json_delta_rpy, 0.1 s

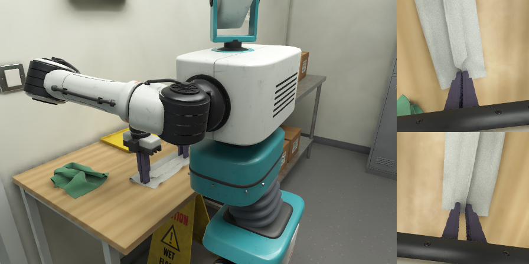R 365 -200 16, 1 1 -100, 100 -5 1, 13. L 371 24 16, 1 -1 -100, -100 5 -1, 2. Base. Camera -230 632 536, 49 -78 -38, -85 -53 -1

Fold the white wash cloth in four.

{"right": {"position": {"x": -1.3, "y": 0.1, "z": 0.0}, "grip": 0.15}, "left": {"position": {"x": -1.2, "y": -0.1, "z": 0.0}, "grip": 0.14}}
